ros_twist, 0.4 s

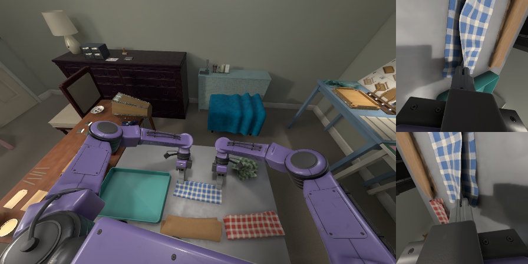R 387 -30 38, -66 -6 -75, 75 6 -66, 2. L 369 166 38, -65 -6 -76, -75 -7 66, 2. Base. Camera 126 18 730, 64 15 -75, 23 -97 0

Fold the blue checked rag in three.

right_twist: {linear: {x: 0.026, y: 0.001, z: -0.028}, angular: {x: 0.01, y: 0.03, z: 0.00}}
right_gripper: {position: 0.000}
left_twist: {linear: {x: 0.027, y: 0.003, z: -0.027}, angular: {x: -0.01, y: 0.02, z: 0.00}}
left_gripper: {position: 0.000}
cmd_vel: {linear: {x: 0.000, y: 0.000}, angular: {z: 0.000}}
